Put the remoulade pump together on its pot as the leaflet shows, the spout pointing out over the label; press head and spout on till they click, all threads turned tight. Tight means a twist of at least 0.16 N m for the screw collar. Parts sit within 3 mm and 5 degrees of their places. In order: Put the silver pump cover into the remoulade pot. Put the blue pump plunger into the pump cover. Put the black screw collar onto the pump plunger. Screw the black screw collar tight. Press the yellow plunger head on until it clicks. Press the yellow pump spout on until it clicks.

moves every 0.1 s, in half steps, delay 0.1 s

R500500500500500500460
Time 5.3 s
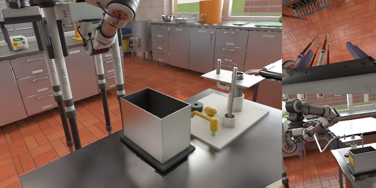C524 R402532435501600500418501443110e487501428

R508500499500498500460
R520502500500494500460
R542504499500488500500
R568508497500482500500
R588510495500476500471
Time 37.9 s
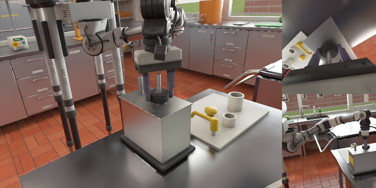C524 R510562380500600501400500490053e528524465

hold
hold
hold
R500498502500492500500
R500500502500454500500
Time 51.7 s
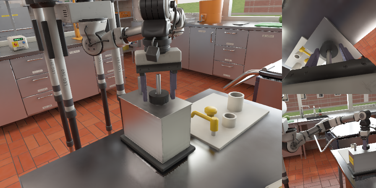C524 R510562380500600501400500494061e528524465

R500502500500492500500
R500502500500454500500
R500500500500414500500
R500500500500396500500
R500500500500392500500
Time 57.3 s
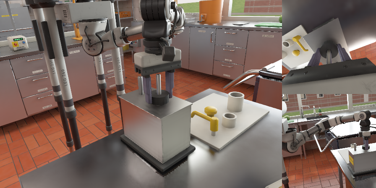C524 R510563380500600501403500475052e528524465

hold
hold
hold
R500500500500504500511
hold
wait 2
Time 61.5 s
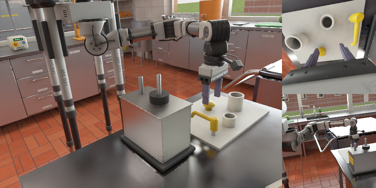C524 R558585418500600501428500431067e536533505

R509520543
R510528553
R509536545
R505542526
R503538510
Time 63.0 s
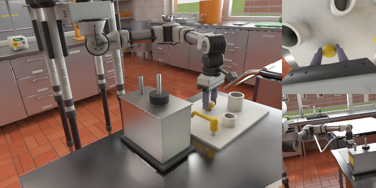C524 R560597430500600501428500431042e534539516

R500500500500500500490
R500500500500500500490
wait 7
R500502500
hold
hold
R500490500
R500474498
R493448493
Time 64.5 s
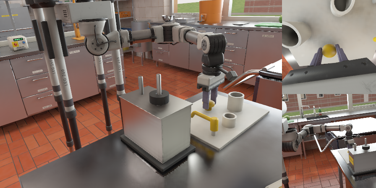C524 R560595430500600501428500431042e534537516

R484428486500502500500
R469420469
R453422453500504500500
R444428444
R439432440500502500500
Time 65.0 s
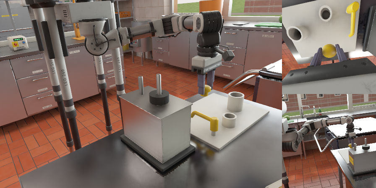C524 R551575420500600500426501433042e535527508

R439434440500502500500
R439434440500502500500
R439434438500502500500
R439436438500504500500
R437436438
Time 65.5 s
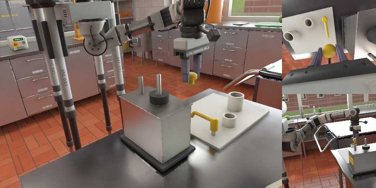C524 R535558405501600501425501434042e533518494

R437434440498502500500
R439434440498502500500
R439434440500504500500
R443438442
R448448447500502500500
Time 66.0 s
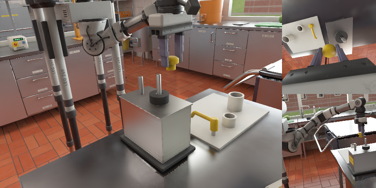C524 R519540388501600500423501436042e527508476

R457472458498502500500
R469496469
R484516484500502500500
R495524494500502500500
R498516498
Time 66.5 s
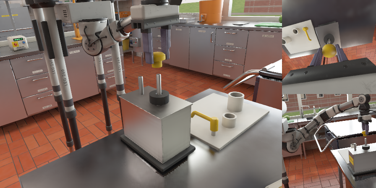C524 R510538380501600500422501438042e522506464

hold
R500500500
hold
hold
R504504498
R508508495502500500500
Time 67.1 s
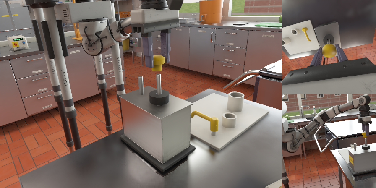C524 R510538379501600500422501438042e522506465

R506514495
R502522498
R500524500
R500522502
R500524500
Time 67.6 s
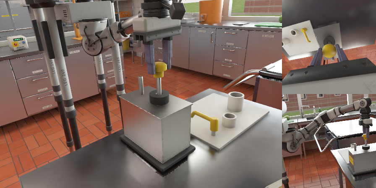C524 R511543379501600501422501438042e523508464

R500528500
R500528500
R502532498
hold
hold
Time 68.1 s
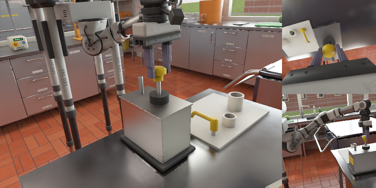C524 R511545379501600500422501438042e524509465

R504518498
R502508498
R502500498
R502492500
R500494500
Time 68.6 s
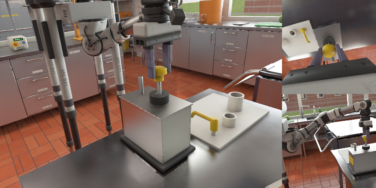C524 R511545379501600501422501438042e523509464

R498500500
R500506500
R500506500
R500504500
hold
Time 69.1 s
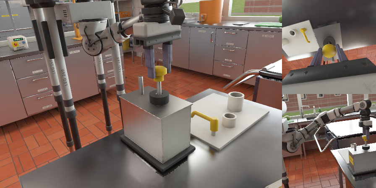C524 R511545379501600501422501438042e524509464

hold
R500504500500500500519
hold
hold
hold
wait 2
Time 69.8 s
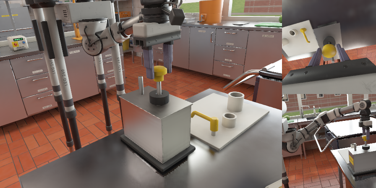C524 R511545379501600501422501438056e524509465

hold
hold
R502494500
R500484500
R502466500500500500482
R506446501
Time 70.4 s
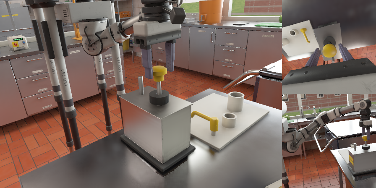C524 R511543379501600501422501438061e523508464

R519444504
R537462510498500500500
R560488516498500498500
R579516520
R589534523498500498500
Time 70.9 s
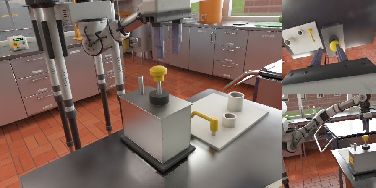C524 R521534382502600499422501438043e523506467

R591542524
R589548525
R583558521498500498500
R570572517
R554584514498500498500
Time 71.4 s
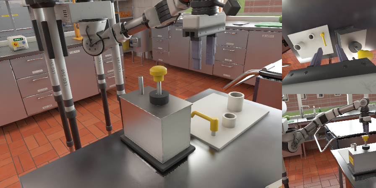C524 R545548388502600498422500438043e529515475

R535594510
R519600504498500498500
R508596501498500498500
R502586500498500498500
R500568500
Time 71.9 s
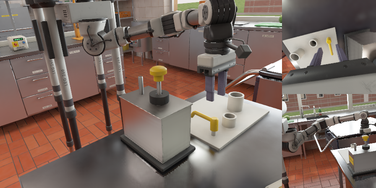C524 R552573390503600496422500438043e533528480

R500544500
R500522500
hold
R500502500
R500500500
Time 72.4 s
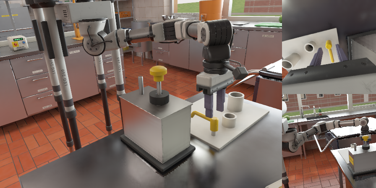C524 R552582390504600496422500438043e534531480

hold
R500506502
R502516502
R504530500
R504548498
R502550498
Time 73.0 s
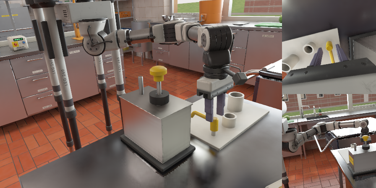C524 R553587390504600496422500438043e534533481

R500538498
R500520500
R500508500
hold
R500500500500500500460
